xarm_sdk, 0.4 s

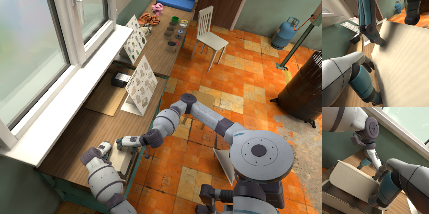R 784 -28 156, 18 -1 -98, 98 2 18, 58, tips 21 17 153, 29 94 154, 6 98 154. L 907 9 59, -1 -2 -100, -10 99 -2, 89, tips 22 -3 153, 30 -112 155, 6 -113 154. Base. Camera 565 532 1328, 7 -64 -77, -95 -27 13
right.set_servo_cartesian([784.4, -27.9, 156.1, 169.9, 0.5, 90.9])
right.set_gripper_position(414)
right.move_thumb(21.2, 17.5, 153.0)
right.move_index(29.5, 93.8, 154.1)
right.move_middle(6.0, 97.8, 154.2)
left.set_servo_cartesian([906.6, 9.4, 59.0, -179.0, -0.5, -174.3])
left.set_gripper_position(638)
left.move_thumb(21.6, -2.7, 152.8)
left.move_index(30.1, -112.4, 154.7)
left.move_middle(5.6, -112.5, 154.4)
base.move(0.0, 0.0, 0.0)

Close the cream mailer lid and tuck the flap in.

right.set_servo_cartesian([784.3, -27.9, 156.3, 169.9, 0.5, 90.9])
right.set_gripper_position(288)
right.move_thumb(21.7, 23.9, 153.2)
right.move_index(29.5, 89.5, 154.2)
right.move_middle(6.0, 93.9, 154.2)
left.set_servo_cartesian([906.8, 9.6, 58.8, -179.0, -0.5, -174.3])
left.set_gripper_position(636)
left.move_thumb(21.7, -1.9, 153.1)
left.move_index(30.2, -112.5, 154.7)
left.move_middle(5.7, -112.7, 154.4)
